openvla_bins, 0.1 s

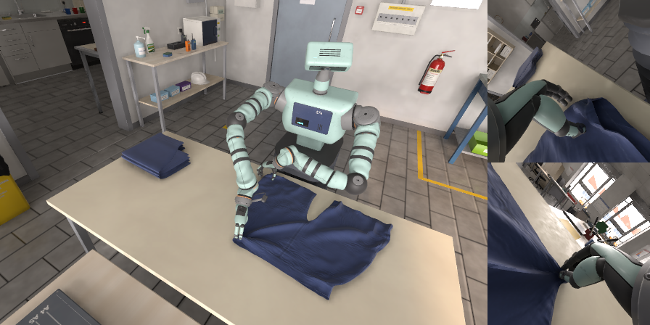R -15 276 943, -11 92 39, -23 35 -91, 0, tips 15 37 103, 18 48 105, 4 44 103. L 116 70 1242, -5 80 60, 86 34 -38, 48, tips 13 -9 104, 17 -69 105, 3 -70 105. Base. Camera 811, 5 -80 -60

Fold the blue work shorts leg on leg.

128 128 128 128 128 128 0 128 128 128 128 128 128 128 128 128 128 129 128 128 128 128 151 128 128 128 128 128 128 128 128 128 128 128 128
